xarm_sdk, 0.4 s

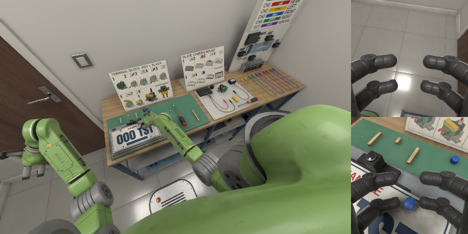R 601 0 83, 68 40 -61, 51 -86 1, 24, tips 18 -21 131, 18 20 130, -18 20 131, -18 -20 131. L 434 500 216, -10 70 -71, 99 15 0, 30, tips 18 23 130, 18 -23 131, -18 -23 130, -18 23 130. Base. Camera 98 -27 760, 52 -22 -82, -39 -92 0
right.set_servo_cartesian([601.2, -0.2, 82.8, 179.5, -52.2, 30.9])
right.set_gripper_position(164)
right.move_thumb(18.5, -20.5, 130.7)
right.move_index(18.4, 19.7, 130.3)
right.move_middle(-18.4, 19.7, 130.8)
right.move_ring(-18.4, -20.0, 130.7)
left.set_servo_cartesian([434.5, 499.6, 216.5, 179.7, -44.9, 98.7])
left.set_gripper_position(200)
left.move_thumb(18.4, 22.9, 130.3)
left.move_index(18.4, -22.8, 130.7)
left.move_middle(-18.4, -22.7, 130.4)
left.move_ring(-18.4, 22.7, 130.5)
base.move(0.0, 0.0, 0.0)

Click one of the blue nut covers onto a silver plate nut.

right.set_servo_cartesian([602.3, 0.4, 74.0, 179.6, -52.2, 30.9])
right.move_thumb(18.5, -19.6, 130.0)
right.move_index(18.4, 19.4, 130.5)
right.move_middle(-18.4, 19.6, 130.8)
right.move_ring(-18.4, -20.1, 131.0)
left.set_servo_cartesian([435.7, 499.3, 216.1, 179.7, -44.9, 98.6])
left.set_gripper_position(202)
left.move_index(18.4, -23.1, 130.0)
left.move_middle(-18.4, -22.8, 130.3)
left.move_ring(-18.4, 22.6, 130.4)
base.move(0.0, 0.1, 0.0)
